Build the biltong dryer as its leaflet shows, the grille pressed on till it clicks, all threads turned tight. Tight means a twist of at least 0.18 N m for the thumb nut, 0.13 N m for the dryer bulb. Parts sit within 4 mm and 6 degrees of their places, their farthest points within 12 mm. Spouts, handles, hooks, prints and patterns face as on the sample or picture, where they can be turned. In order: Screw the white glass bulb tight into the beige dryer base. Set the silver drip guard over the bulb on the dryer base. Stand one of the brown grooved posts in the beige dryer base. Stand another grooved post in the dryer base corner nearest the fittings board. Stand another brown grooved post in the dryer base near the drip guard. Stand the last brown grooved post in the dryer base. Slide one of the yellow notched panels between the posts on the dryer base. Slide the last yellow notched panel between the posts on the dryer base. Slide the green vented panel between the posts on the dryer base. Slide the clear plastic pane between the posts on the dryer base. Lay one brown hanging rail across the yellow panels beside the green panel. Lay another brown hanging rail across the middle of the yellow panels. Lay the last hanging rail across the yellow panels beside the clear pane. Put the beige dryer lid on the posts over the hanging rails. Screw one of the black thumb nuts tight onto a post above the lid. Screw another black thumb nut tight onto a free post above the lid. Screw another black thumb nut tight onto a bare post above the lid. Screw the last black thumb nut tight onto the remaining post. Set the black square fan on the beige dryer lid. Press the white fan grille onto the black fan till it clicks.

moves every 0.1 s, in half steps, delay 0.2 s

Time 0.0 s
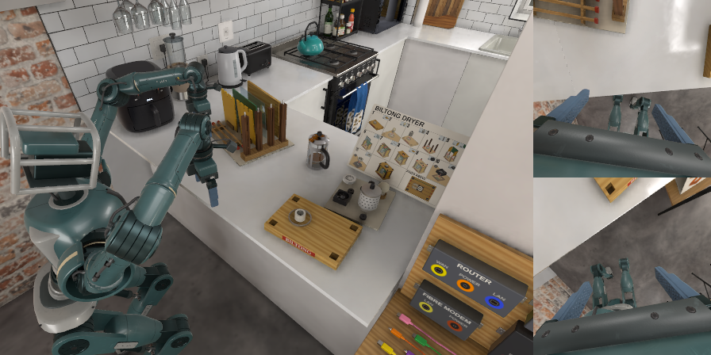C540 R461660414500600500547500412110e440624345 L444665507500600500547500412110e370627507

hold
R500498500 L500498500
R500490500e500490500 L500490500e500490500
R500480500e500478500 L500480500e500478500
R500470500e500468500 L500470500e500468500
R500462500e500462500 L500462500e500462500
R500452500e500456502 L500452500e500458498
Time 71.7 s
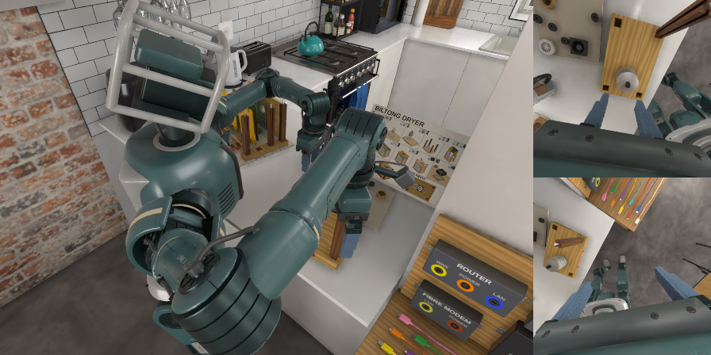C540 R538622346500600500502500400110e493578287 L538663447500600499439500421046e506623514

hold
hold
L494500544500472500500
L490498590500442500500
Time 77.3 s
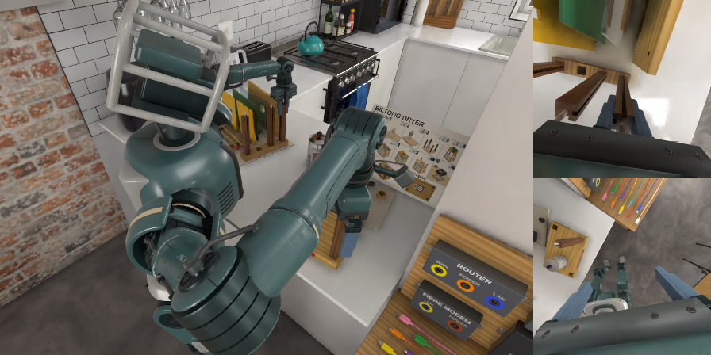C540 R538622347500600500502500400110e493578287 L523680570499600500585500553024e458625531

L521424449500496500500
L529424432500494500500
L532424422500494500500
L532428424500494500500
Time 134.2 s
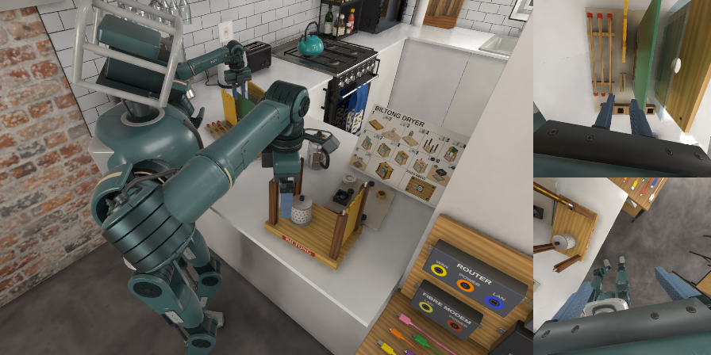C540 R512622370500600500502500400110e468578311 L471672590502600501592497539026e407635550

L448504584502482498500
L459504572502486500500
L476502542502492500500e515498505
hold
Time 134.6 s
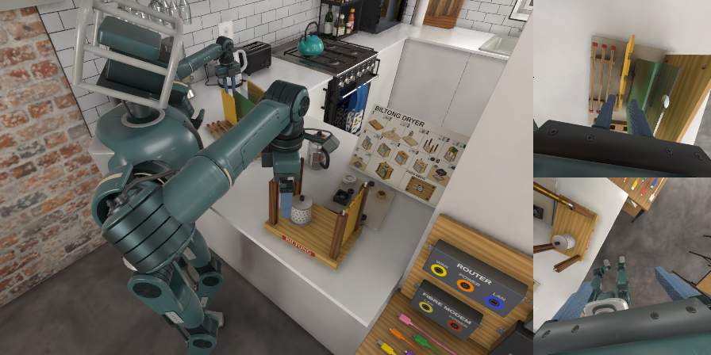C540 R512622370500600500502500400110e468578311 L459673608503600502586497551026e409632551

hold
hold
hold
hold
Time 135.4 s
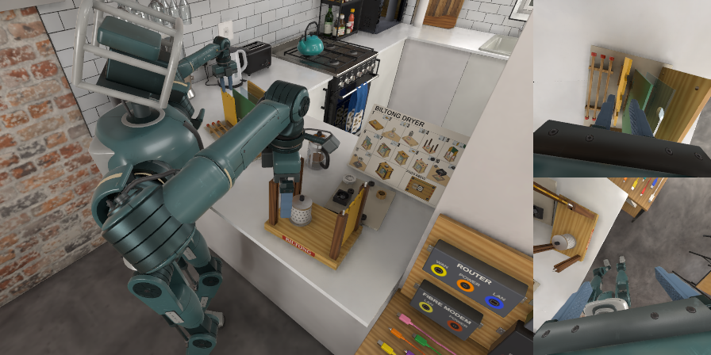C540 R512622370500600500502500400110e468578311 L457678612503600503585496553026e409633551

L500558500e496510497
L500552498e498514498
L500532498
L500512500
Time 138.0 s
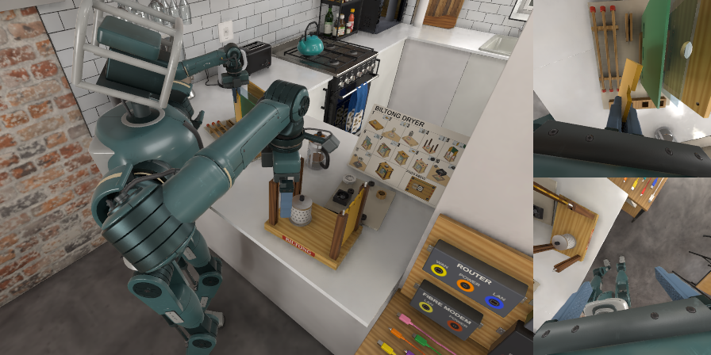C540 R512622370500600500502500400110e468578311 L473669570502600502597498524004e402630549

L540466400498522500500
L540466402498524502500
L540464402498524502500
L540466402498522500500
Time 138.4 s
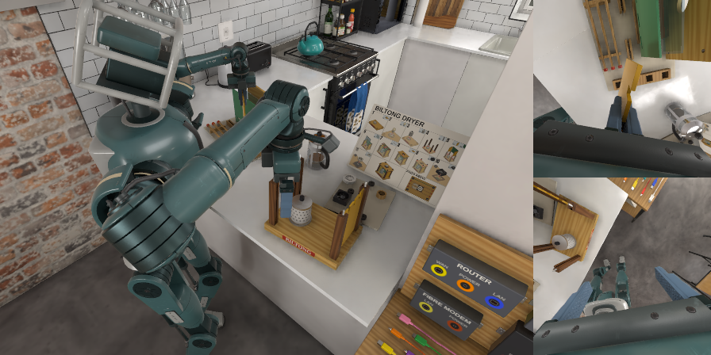C540 R512622370500600500502500400110e468578311 L482662549502600502600498508004e410627552

L540466402500522500500
L540466402500522500500
L540466402500522502500
L540466402498522502500
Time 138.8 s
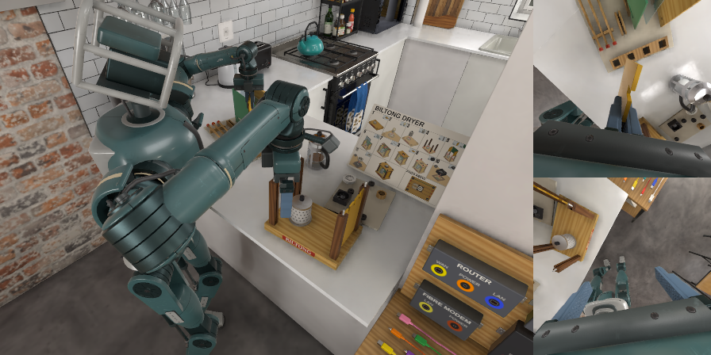C540 R512622370500600500502500400110e468578311 L490655528502600501600499491004e426624555

L540464402500522500500e604472488
L540464402500522500500
L540464402500520500500
L538468401498520500500
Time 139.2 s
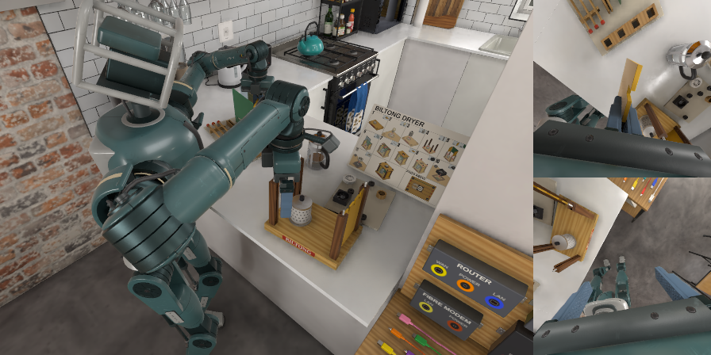C540 R512622370500600500502500400110e468578311 L499647507501600501597499475004e449619553

L540466402498522500500e598462455
L540466402498522500500e587448447
L540466402500522500500e576434439
L538466401500522500500e569436433
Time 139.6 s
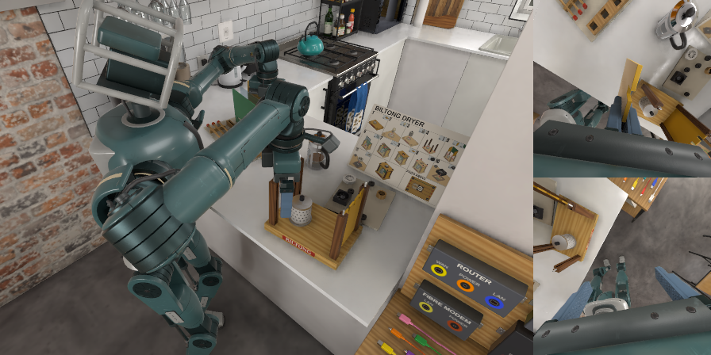C540 R512622370500600500502500400110e468578311 L507640486501600500592499461004e470610543

L538464403500522500500e566444427
L538466403500522500500e561452422
L537472409498520500500e553462422
L529496430498516500500
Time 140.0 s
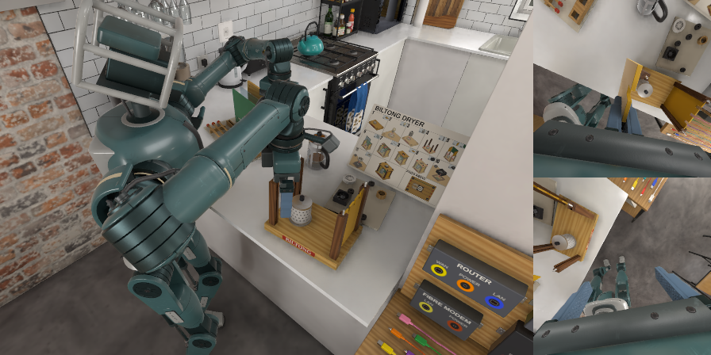C540 R512622370500600500502500400110e468578311 L515633466500600501585500447004e484598528

L518522458500510500500
L509524483
hold
L500500500
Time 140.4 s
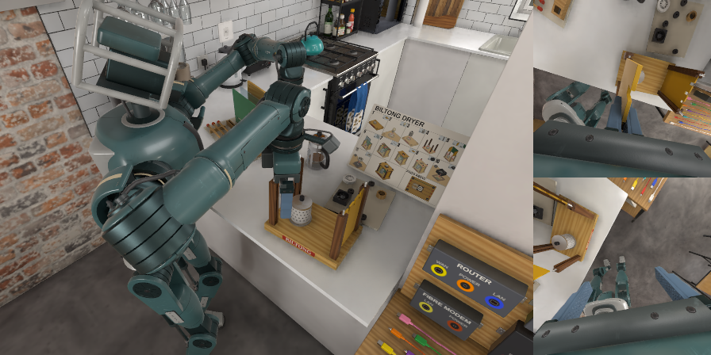C540 R512622370500600500502500400110e468578311 L520633453500600501579500439004e490596520

hold
L500502500
L500508500
L500516500
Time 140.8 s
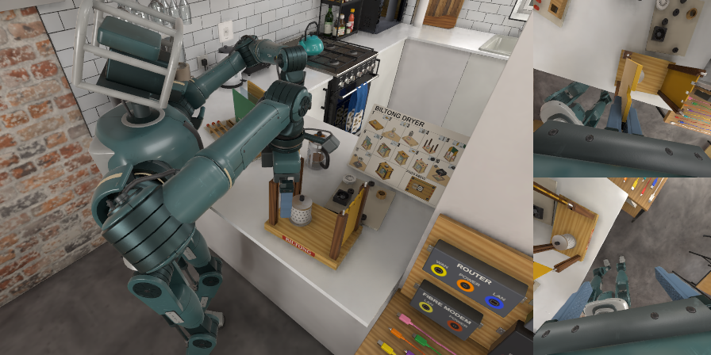C540 R512622370500600500502500400110e468578311 L520634453500600501579500438004e490597519

L500518500
L500516500
L500510500
hold
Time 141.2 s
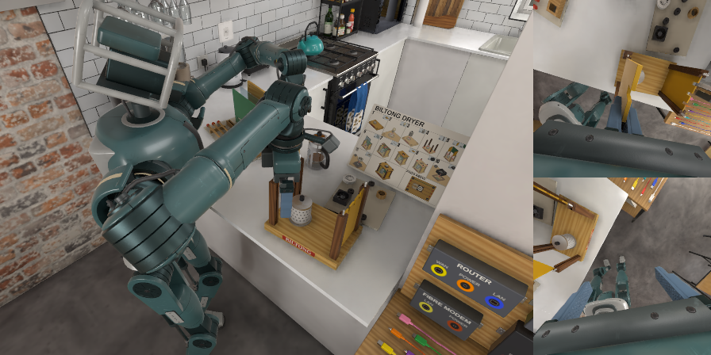C540 R512622370500600500502500400110e468578311 L521637453500600501579500438004e491598520

hold
hold
L500528500
L500558500
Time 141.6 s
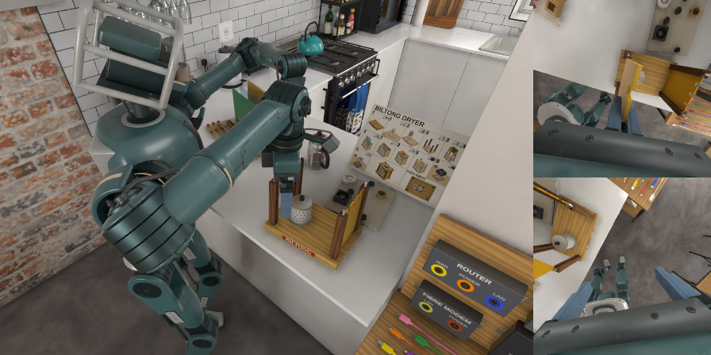C540 R512622370500600500502500400110e468578311 L521638453500600501579500438004e491598520

L500576502
L500574502
L500572500e505528507
L500572500e503526509
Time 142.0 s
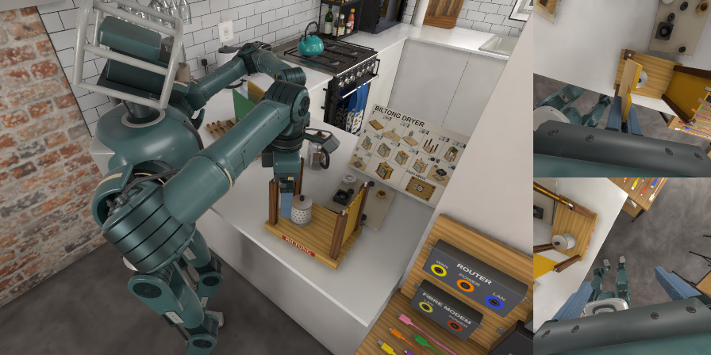C540 R512622370500600500502500400110e468578311 L521652453500600501579500438004e492605522

L500572500e506530503
L500574500e505534505
L500572500e506532503
L500570500e506532501
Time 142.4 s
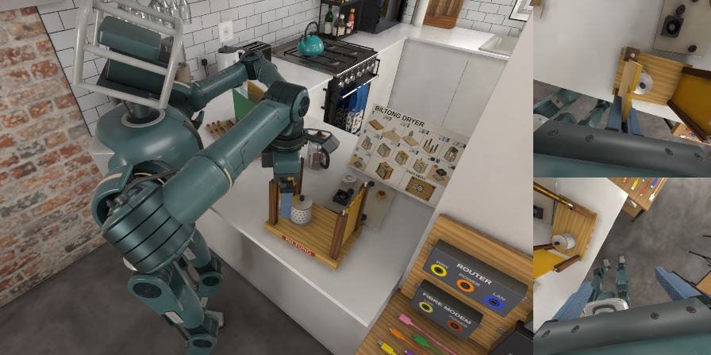C540 R512622370500600500502500400110e468578311 L521668453500600501579500438004e493611523

L500566500e507530497
L500558500
L500546500
L500534500
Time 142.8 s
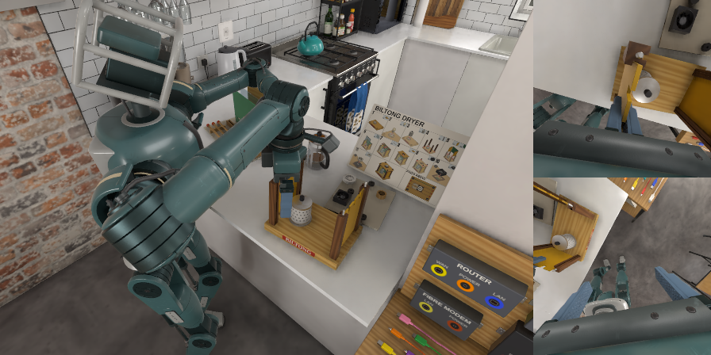C540 R512622370500600500502500400110e468578311 L520680453500600501579500438004e494616523

L502516500
L502504500
hold
hold
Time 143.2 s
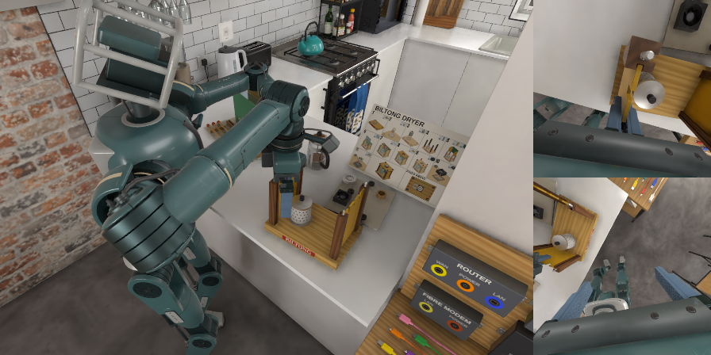C540 R512622370500600500502500400110e468578311 L521686453500600500579500438004e494620523

L500502500500500500522
hold
hold
hold
hold
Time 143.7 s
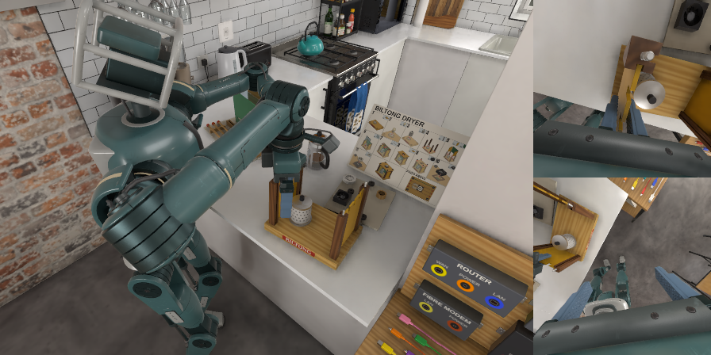C540 R512622370500600500502500400110e468578311 L521686453500600500579501438024e494620523

hold
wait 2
L500468500
L500438500
L500422500
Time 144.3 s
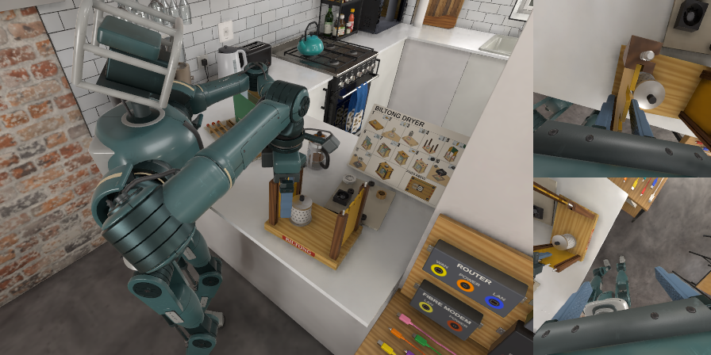C540 R512622370500600500502500400110e468578311 L521684453500600500579500438026e494619523

L497428506
L489446537500492500500
L479466571500482500500e447486559
L470486598500476500500e425496578
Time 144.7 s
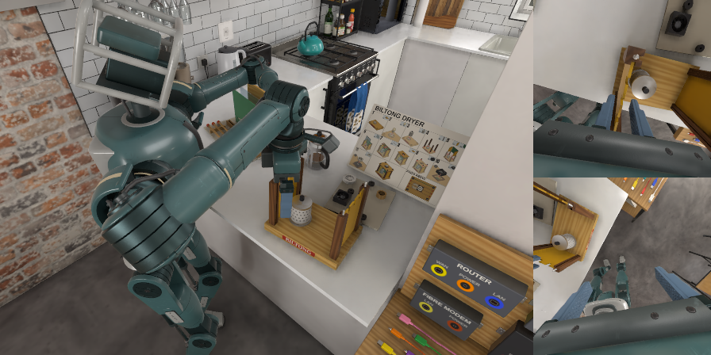C540 R512622370500600500502500400110e468578311 L520671454500600500579500439026e493614523

L466496608500474500500
L468504612500474500500
L468506612500474500500
L468506612500474500500
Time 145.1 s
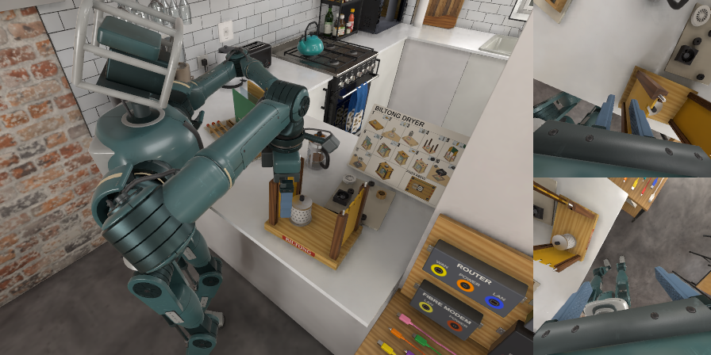C540 R512622370500600500502500400110e468578311 L513668478501600500590499455026e474614542

L466504612500474500500
L468504612502474500500
L468504612502472500500
L468506610500472500500
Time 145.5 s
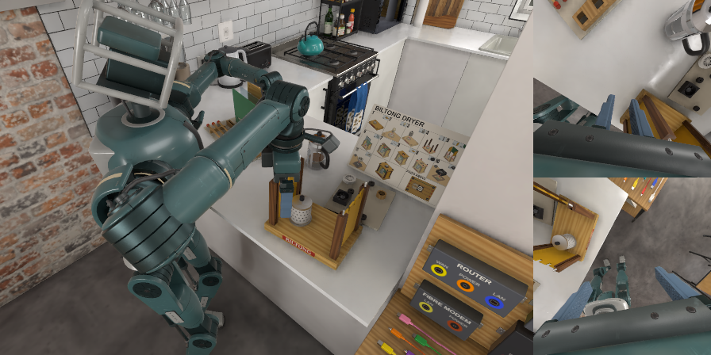C540 R512622370500600500502500400110e468578311 L506669501501600500596499473026e451620552

L468506612500472498500
L468504612502474498500
L468504612502474500500
L468506610500474500500e434522494
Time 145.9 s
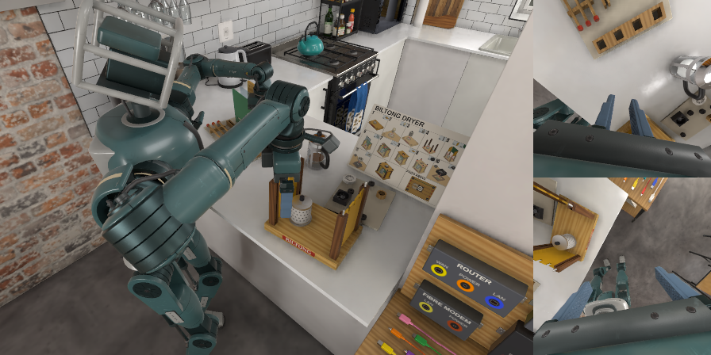C540 R512622370500600500502500400110e468578311 L500670525502600500600498493026e430625555

L470506612500474500500e443524492
L470504612502474500500
L468504612502472500500
L466506610502472500500
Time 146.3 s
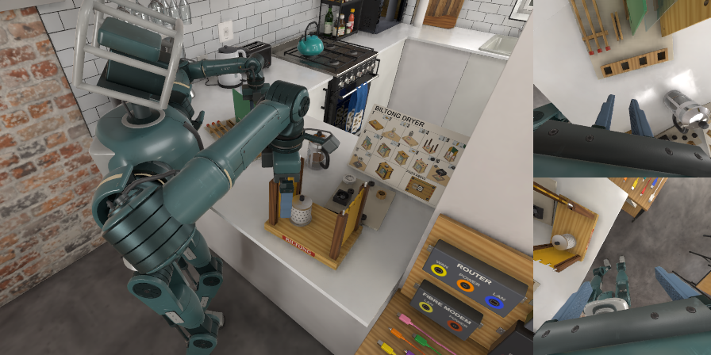C540 R512621370500600500502500400110e468578311 L494671546502600500599498510026e420629554

L468504612502474498500
L470504612500474498500e487508496
L470506612500474498500e500506500
L470506612502474500500e506500501
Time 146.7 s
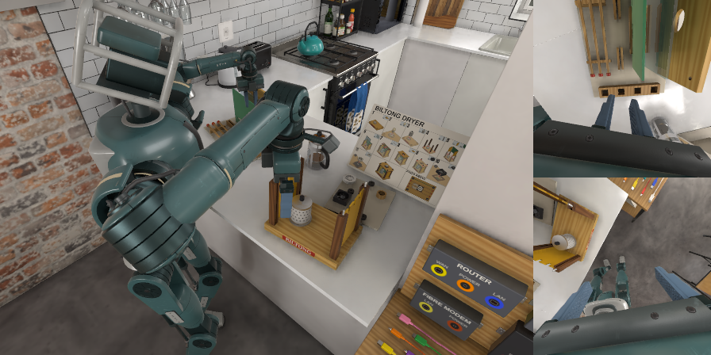C540 R512622370500600500502500400110e468578311 L487672569502600501596498529026e413630553

L470504610502474500500e517492505
L474502599502476498500e521492506
L477504583502480500500e524496504
L487502548502488500500e516498503
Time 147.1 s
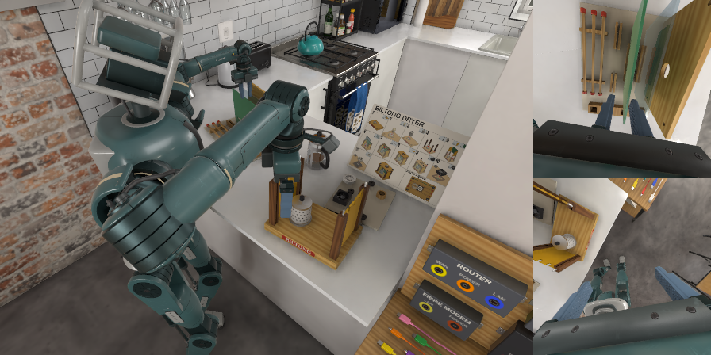C540 R512622370500600500502500400110e468578311 L480673593502600501588498547026e414630553

L499498518e506494501
Le502496500
hold
hold
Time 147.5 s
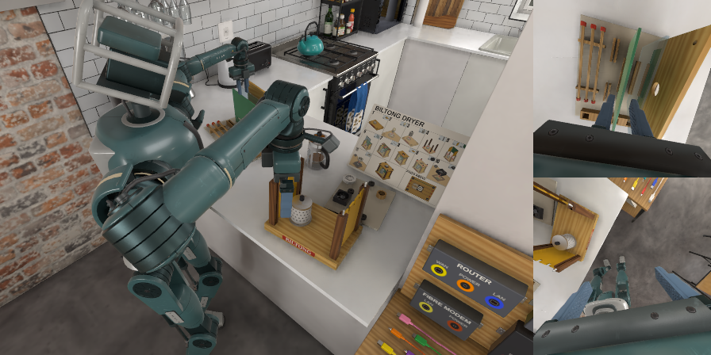C540 R512622370500600500502500400110e468578311 L477673601502600502584497553026e418629554

L502526500
L500550500500500498500
L500562502
L500560502
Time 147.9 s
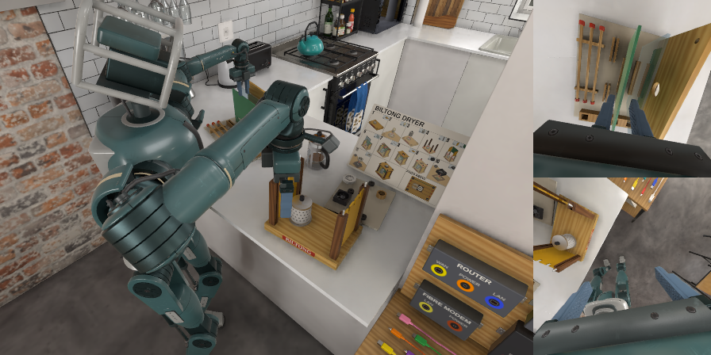C540 R512622370500600500502500400110e468578311 L478676601502600502585497553026e418629554

L500560500
L500554498
L500532500
hold
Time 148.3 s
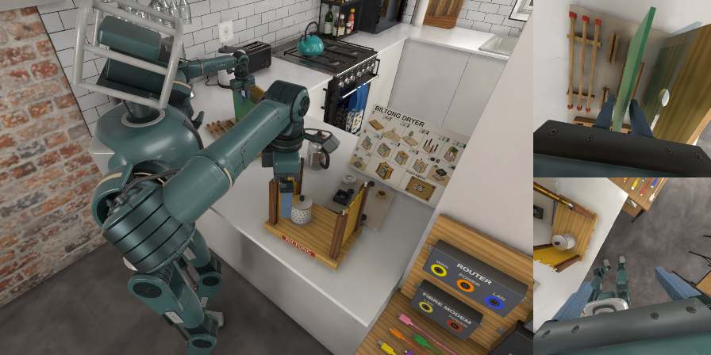C540 R512622370500600500502500400110e468578311 L477690601503600502585497553026e417629554

hold
L500498500502500500474
L500500500
L500500500500500500500
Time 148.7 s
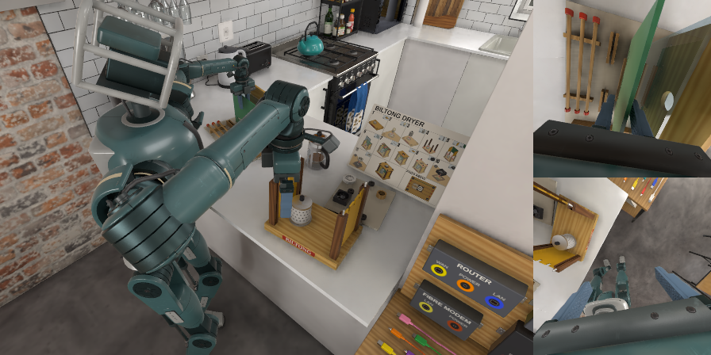C540 R512622370500600500502500400110e468578311 L477692601503600503585496553025e417629554

hold
L500500500
hold
hold
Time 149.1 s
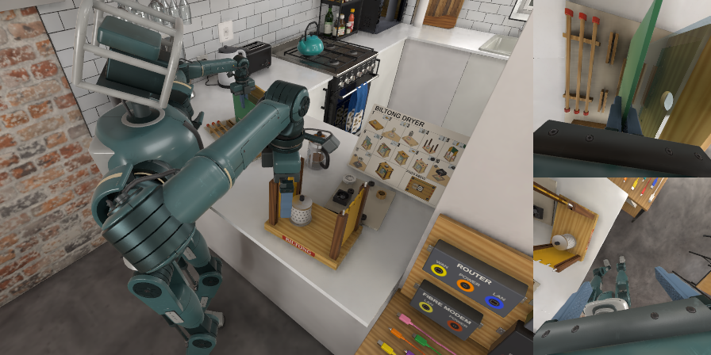C540 R512622370500600500502500400110e468578311 L478692601503600503585496553004e417629554

hold
L500468500e500506500
L503440494
L517432464500498500500
L532440433500496500500
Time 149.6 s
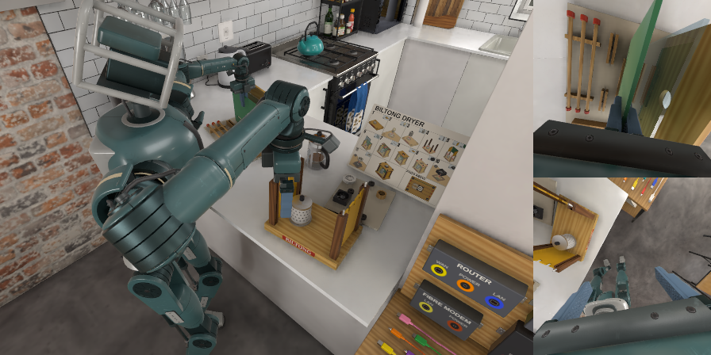C540 R512622370500600500502500400110e468578311 L478686601503600503585496553004e416630553

L544450412500494502500
L550458405498494502500
L552464402498494500500e518500503
L552462402498494500500e524500504
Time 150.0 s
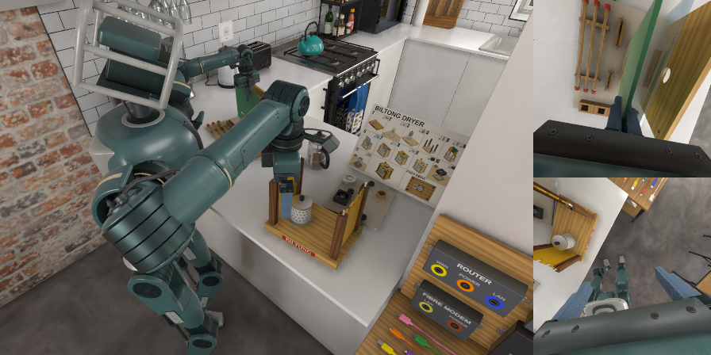C540 R512622370500600500502500400110e468578311 L486675585502600503582497556004e416629553

L552462404498494500500
L552462404498494500500
L550462401500494502500
L550462403500494502500
